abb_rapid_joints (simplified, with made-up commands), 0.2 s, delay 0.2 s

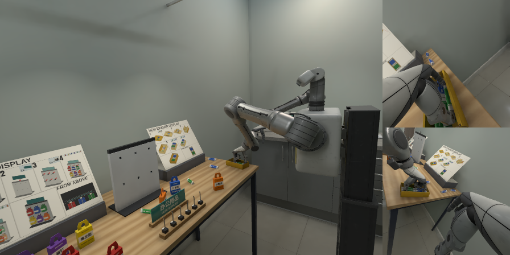R joints 45 114 -63 121 136 -25 -34, 482 -474 126, 5 20 -98, 86 49 15, 61, tips 10 -2 134, 16 104 135, 7 47 80, -11 43 71. L joints 113 2 -119 100 55 -53 132, 532 -226 18, 0 0 -100, -98 20 0, 44, tips 12 -10 133, 16 -92 136, 7 -49 68, -11 -47 60. Torso joints 699. Base. Camera 1 1124 553, 57 -81 -17, -82 -56 -7
T_ROB_R: MoveAbsJ [44.7,113.6,-63.0,120.7,135.9,-24.6,-33.9], v10, fine, tool0;
T_ROB_R: g_MoveTo 60.9;
T_ROB_R: Set_thumb [10.0,-1.8,133.7];
T_ROB_R: Set_index [16.4,103.5,135.5];
T_ROB_R: Set_middle [7.0,47.2,80.1];
T_ROB_R: Set_ring [-10.7,43.2,71.0];
T_ROB_L: MoveAbsJ [113.2,2.1,-118.5,100.4,55.0,-53.2,131.6], v10, fine, tool0;
T_ROB_L: g_MoveTo 44.5;
T_ROB_L: Set_thumb [12.0,-9.7,133.1];
T_ROB_L: Set_index [16.4,-92.2,135.6];
T_ROB_L: Set_middle [6.7,-48.5,68.1];
T_ROB_L: Set_ring [-10.9,-46.7,59.7];
Set_torso [699.4];
Set_base [0.0,0.0,0.0];

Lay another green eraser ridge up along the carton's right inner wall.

T_ROB_R: g_MoveTo 61.3;
T_ROB_R: Set_thumb [9.7,-1.6,134.1];
T_ROB_R: Set_index [16.4,104.0,135.6];
T_ROB_R: Set_middle [7.0,47.2,80.2];
T_ROB_R: Set_ring [-10.7,43.1,71.0];
T_ROB_L: MoveAbsJ [113.2,2.1,-118.5,100.4,55.1,-53.2,131.5], v10, fine, tool0;
T_ROB_L: g_MoveTo 51.1;
T_ROB_L: Set_thumb [10.7,-6.3,133.2];
T_ROB_L: Set_index [16.3,-97.6,135.6];
T_ROB_L: Set_middle [6.7,-48.6,68.1];
T_ROB_L: Set_ring [-11.6,-46.0,60.5];
Set_base [0.0,-0.1,0.0];
